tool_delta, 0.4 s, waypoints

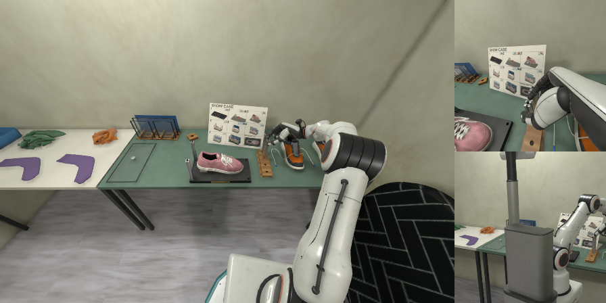R 257 584 732, -71 71 2, 3 0 100, 20, tips 22 37 176, 21 96 178, 9 61 105, -14 57 94, -30 55 85. Base. Camera 763, 0 68 73, 100 0 0

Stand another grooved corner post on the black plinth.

R490500510500500500499t500499500i500500500m499500500r500500500l500500500
